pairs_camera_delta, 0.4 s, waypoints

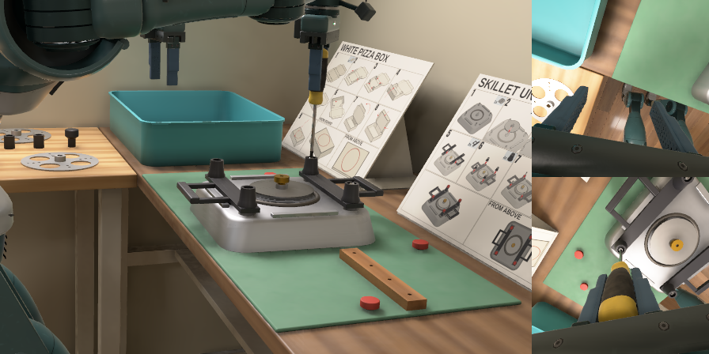R 92 -171 1469, -5 97 25, -28 23 -93, 29. L -206 -203 1639, -4 97 25, 49 24 -84, 80. Base. Camera 1241, 6 -97 -25

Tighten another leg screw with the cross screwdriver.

R: position x=+0 y=+3 z=+0 rotation rx=-2.8 ry=+53.1 rz=+14.0 grip=-29 | L: position x=+0 y=+0 z=+0 | base forward=+0 left=+0 turn_left=+0.0
